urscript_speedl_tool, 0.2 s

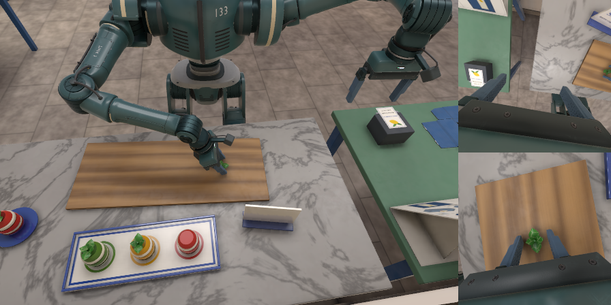R -4 694 444, 42 91 5, 11 1 -99, 49. L 391 436 497, 0 100 0, -100 0 -6, 110. Base. Camera 1585, 2 82 58, 100 -3 0

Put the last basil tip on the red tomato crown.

speedl(in_tool([0.000, 0.000, 0.000, 0.00, 0.00, 0.00]), a=5) # right
rq_move(177) # right
speedl(in_tool([0.000, 0.000, 0.000, 0.00, 0.00, 0.00]), a=5) # left
rq_move(0) # left
set_base([0.000, 0.000, 0.00])
